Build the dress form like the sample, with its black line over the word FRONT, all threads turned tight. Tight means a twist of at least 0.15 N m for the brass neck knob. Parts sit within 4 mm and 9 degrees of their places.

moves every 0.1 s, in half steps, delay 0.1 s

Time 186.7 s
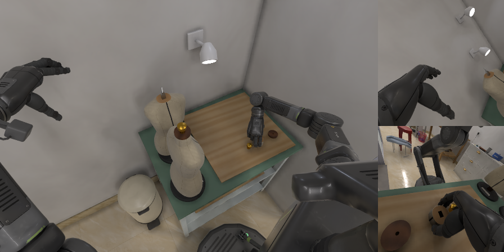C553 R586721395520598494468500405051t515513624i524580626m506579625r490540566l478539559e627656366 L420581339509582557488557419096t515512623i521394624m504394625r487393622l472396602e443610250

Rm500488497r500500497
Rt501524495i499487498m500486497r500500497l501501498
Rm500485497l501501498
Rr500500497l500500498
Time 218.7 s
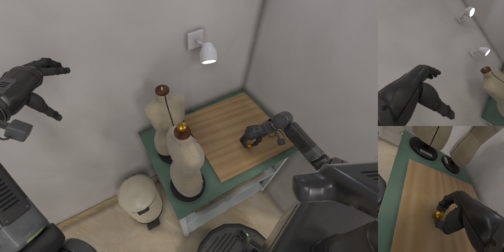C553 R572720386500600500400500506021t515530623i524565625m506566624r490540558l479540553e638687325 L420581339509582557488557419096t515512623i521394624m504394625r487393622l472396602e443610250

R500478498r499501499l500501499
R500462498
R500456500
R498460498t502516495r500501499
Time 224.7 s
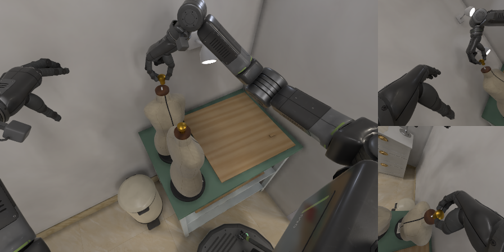C553 R474607385499600500400499506021t515530623i524565625m506566625r490543556l478542551e557604366 L420581339509582557488557419096t515512623i521394624m504394625r487393622l472396602e444602241

hold
hold
R502498500
hold
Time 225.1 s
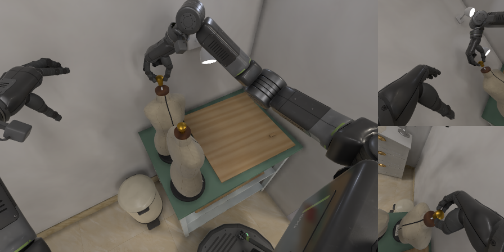C553 R473607385497600501400497507021t515530623i524565625m506566625r490543556l478542551e557605366 L420580339509582557488557419096t515512623i521394624m504394625r487393622l472396602e444602241

Re504492504
Re517476515
Re527468520
Re529462520
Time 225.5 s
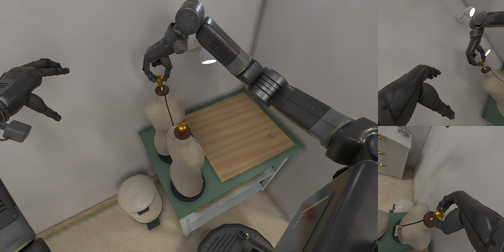C553 R472608385498600501400498507021t515530623i524565625m506566625r490543556l478542551e559604367 L420581339509582557488557419096t515512623i521394624m504394625r487393622l472396602e444602241

Re529460518
Re525456516
Re523454513
Re519458509
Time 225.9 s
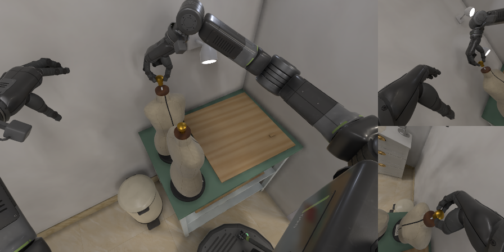C553 R473608385498600501400498507021t515530623i524565625m506566625r490543556l478542551e566595371 L420581339509582557488557419096t515512623i521394624m504394625r487393622l472396602e444602241

Re518458505 Le500496500
Re516450505
Re516456501
Re514452499
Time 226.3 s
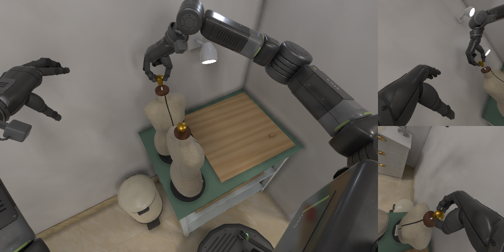C553 R473608385498600501400498507021t515530623i524565625m506566625r490543556l478542551e570586373 L420581339509582557488557419096t515512623i521394624m504394625r487393622l472396602e443602241

hold
hold
hold
hold
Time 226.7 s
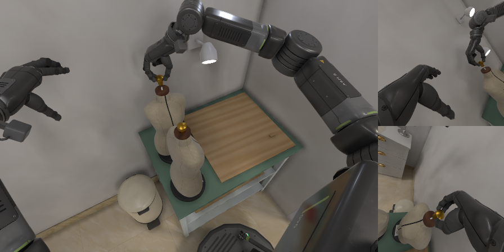C553 R473607385497600501400497507021t515530623i524565625m506566625r490543556l478542551e572580373 L420580339509582557488558419096t515512623i521394624m504394625r487393622l472396602e443602241

hold
R504504496
R506510496504500502500
R506514498
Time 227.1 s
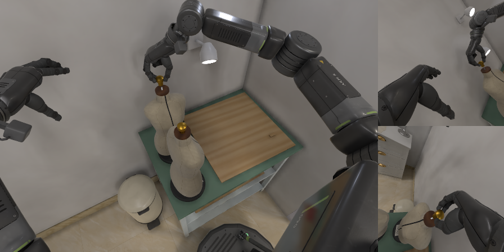C553 R473608385497600501400497507021t515530623i524565625m506566625r490543556l478542551e573580373 L420581339509582557488557419096t515512623i521394624m504394625r487393622l472396602e443602241

R504516498
R502516498
R500516498
hold
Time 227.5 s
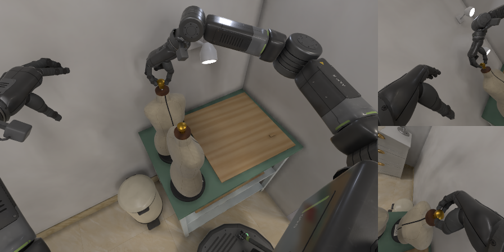C553 R473612385496600502400496507021t515530623i524565625m506566625r490543556l478542551e574582374 L420581339509582557488557419096t515512623i521394624m504394625r487393622l472396602e443602241

R502502498
Rt501515495
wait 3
R504498498
R506498498
hold
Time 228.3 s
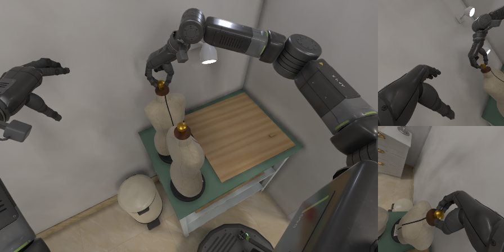C553 R473613385496600502400496507020t515530623i524566625m506566625r490543556l478542551e574583374 L420581339509582557488557419096t515512623i521394624m504394625r487393622l472396602e443602241

hold
hold
R504498498500536500500t500514496m501493497e506480498
R504498496500572500500t500513496
R502498496500594500500t501512497
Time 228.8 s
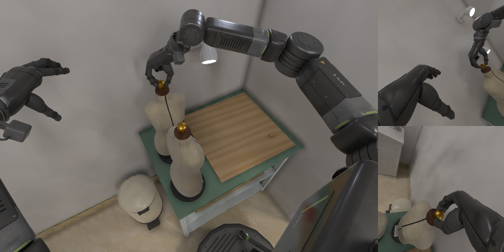C553 R473613385497600503403496523021t515531623i524566625m506567625r490543556l478542551e575582374 L420581339509582557488557419096t515512623i521394624m504394625r487393622l472396602e443602241

R500500496500600500500
R500500498500604500500
R500500498502606498500e422470461
R500498500502606498500
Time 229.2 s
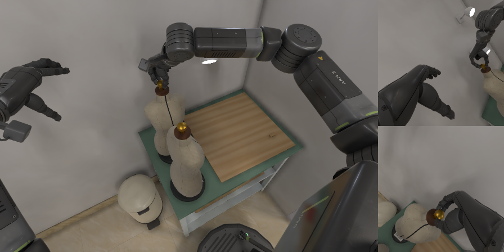C553 R473613385499600504441496581021t514530623i524565625m507567625r490543556l478542551e569575371 L420581339509582557488557419096t515512623i521394624m504394625r487393622l472396602e443602241

R500498500502606498500
R502498500500604500500
R502498500500598500500t503512497i498493498m499494498
R504498500502576500500
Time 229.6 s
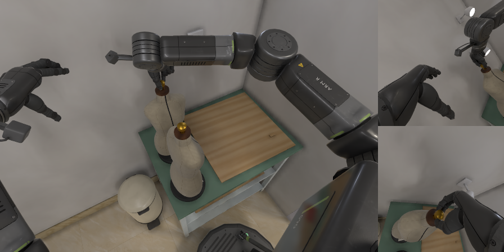C553 R472613385503600503512496599021t514530624i524565625m507566625r490543556l478542551e550572360 L420581339509582557488557419096t515512623i521394624m504394625r487393622l472396602e443602241

R504498498502538498500
Rt503511497i499493498
R506498498500500500500t503510497i499494498m500495498l500500499
Rt502506498i499495498m500497499
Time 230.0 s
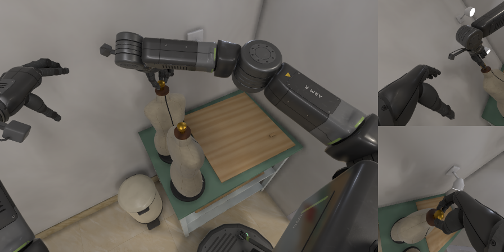C553 R472613385504600503537496593021t515530624i523565625m506566625r490543556l478542551e540574351 L420581339509582557488558419096t515512623i521394624m504394625r487393622l472396602e443602241

Rt501507498m500496499
R504500500500498500500t500504499i499497499m500498499e500492496
R504498500500496500500t499500500i500500501m500499500l500500501e502492498
R504498500500474500500t500499500i500501500m500501500
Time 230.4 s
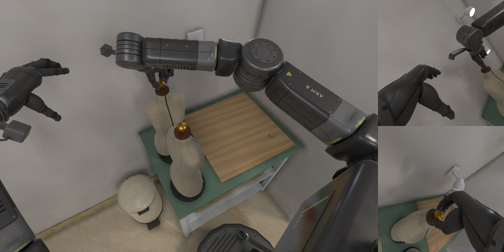C553 R472613385504600503536496593022t516529624i523566625m506566625r490543556l478542551e540573351 L420581339509582557488558419096t515512623i521394624m504394625r487393622l472396602e443602241

R506500500500438500500t500499500i500501500m500502500
R506498500500408502500t500498500i500502500m500503500
R508498499498392502500m500502500
R508498499498388500500i500501500m500501500e600508560
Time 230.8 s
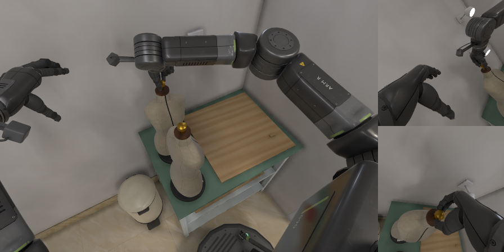C553 R472613385502600505489496599026t516527624i523568625m506569625r490543556l478542551e552572360 L420581339509582557488558419096t515512623i521394624m504394625r487393622l472396602e443602241

R508498499498384500500t500498500r500499502l500500501e593516550
R506496498498386502500e582530541
R504498500498394502500
R504496502500402502500i500499500r500500502l501500501
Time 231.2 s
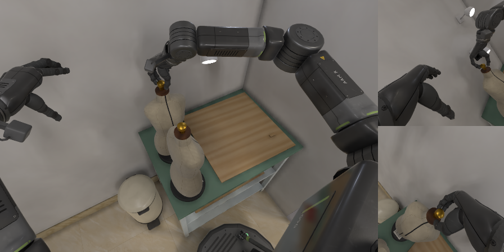C553 R474613385499600504420497560029t516526624i524570625m506570625r490542558l477542552e571575371 L420580339509582557488557419096t515512623i521394624m504394625r487393622l472396602e443602241

R504498502500406502500l501500501
R502498500498408502500l501500501
R502498500498408502500m500499500r500499501l500499501
R502498500500408502500
